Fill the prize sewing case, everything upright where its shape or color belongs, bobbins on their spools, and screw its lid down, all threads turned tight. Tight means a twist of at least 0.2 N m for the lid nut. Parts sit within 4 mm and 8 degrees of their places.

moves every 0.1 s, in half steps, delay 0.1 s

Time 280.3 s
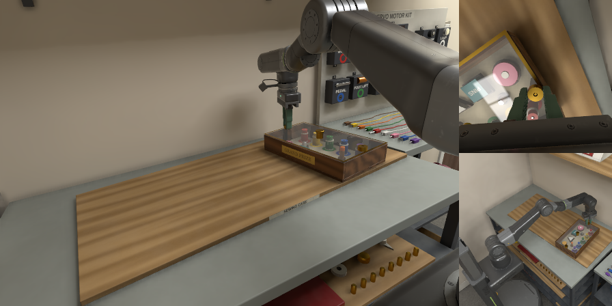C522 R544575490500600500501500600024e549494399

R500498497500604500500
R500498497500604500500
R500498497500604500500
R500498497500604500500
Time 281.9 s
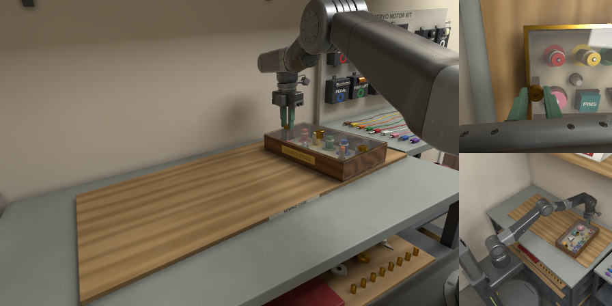C522 R545575490500600500557500418023e549495400

hold
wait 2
R500498497500532500500
R500498497500556500500
R500498497502542501504
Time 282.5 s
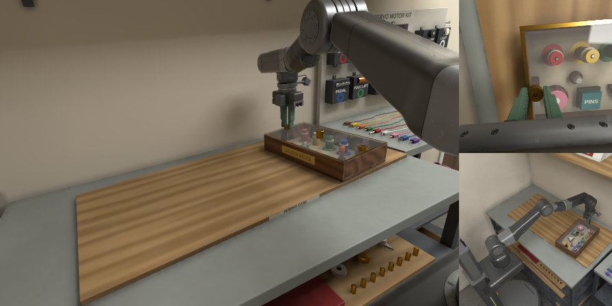C522 R544575490500600499549499413024e549495400

R500498497502516501500
R500498497500504500500
hold
hold
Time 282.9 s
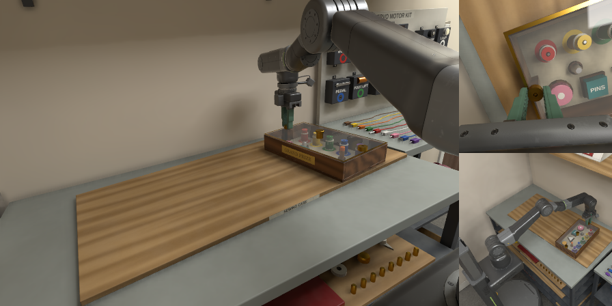C522 R544575490500600500531500405024e549494399

hold
R500498497500500500510
R500498497500500500507
hold
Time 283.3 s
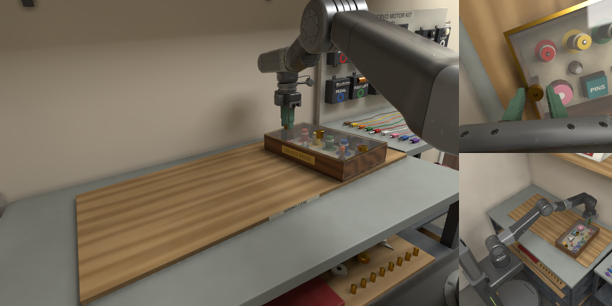C522 R544575490500600500531500405034e549494399

hold
hold
hold
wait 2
R500480497
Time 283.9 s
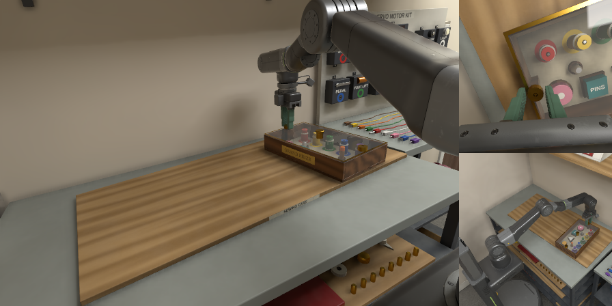C522 R544575490500600500531500405031e549494399

R501458496500500500509
R503432490
R503418478500500500519
R505416455
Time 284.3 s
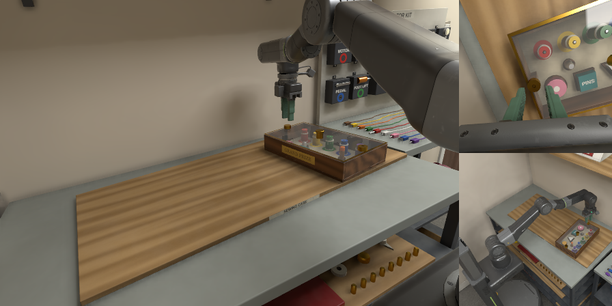C522 R545564489500600500531500405043e549490398

R510424431500500500507
R513438416
R514456412500500500503
R511474427
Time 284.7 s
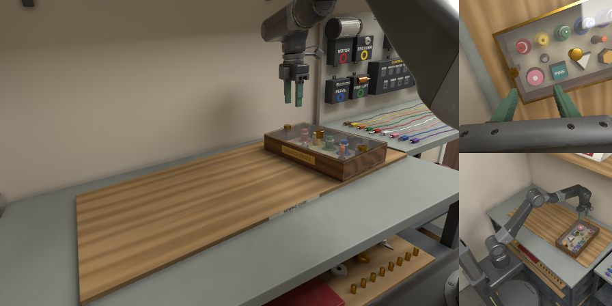C522 R547550474499600500531500405060e552468386

R508484451
R503494475
hold
hold
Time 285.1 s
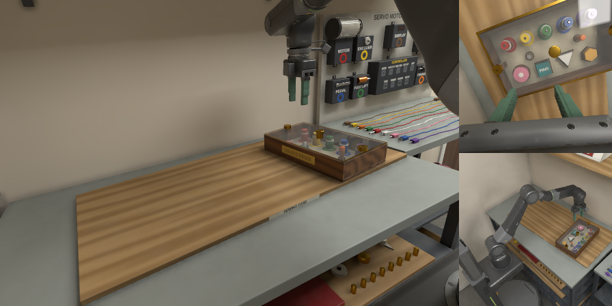C522 R548547465499600500531500405060e553457378

hold
hold
hold
R501498498
